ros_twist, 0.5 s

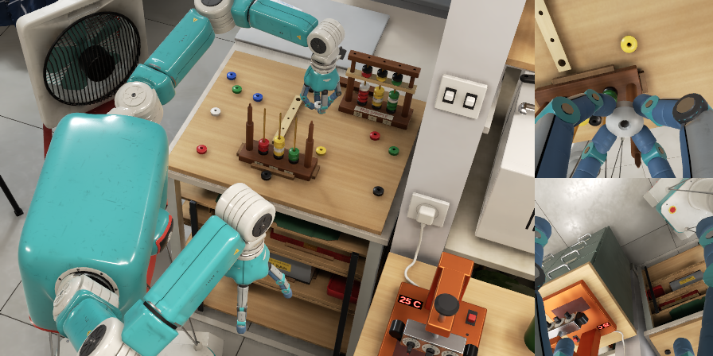R 349 -296 1197, 0 0 -100, 0 100 0, 126, tips 0 -73 123, 72 0 123, 0 72 123, -72 0 123. L 482 415 959, 0 1 -100, 97 24 0, 22, tips 0 19 123, 17 0 123, 0 -17 123, -18 0 123. Base. Camera 402 -1031 2349, -2 65 -76, 100 6 3

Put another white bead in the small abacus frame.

right_twist: {linear: {x: 0.000, y: 0.000, z: 0.000}, angular: {x: 0.00, y: 0.00, z: 0.00}}
right_gripper: {position: 0.126}
right_thumb: {thumb_x: 0.000, thumb_y: 0.000, thumb_z: 0.000}
right_index: {index_x: 0.000, index_y: 0.000, index_z: 0.000}
right_middle: {middle_x: 0.000, middle_y: 0.000, middle_z: 0.000}
right_ring: {ring_x: 0.000, ring_y: 0.000, ring_z: 0.000}
left_twist: {linear: {x: -0.094, y: -0.071, z: 0.060}, angular: {x: 0.01, y: 0.00, z: 0.40}}
left_gripper: {position: 0.007}
left_thumb: {thumb_x: 0.000, thumb_y: 0.000, thumb_z: 0.000}
left_index: {index_x: 0.000, index_y: 0.000, index_z: 0.000}
left_middle: {middle_x: 0.000, middle_y: 0.000, middle_z: 0.000}
left_ring: {ring_x: 0.000, ring_y: 0.000, ring_z: 0.000}
cmd_vel: {linear: {x: 0.000, y: 0.000}, angular: {z: 0.000}}
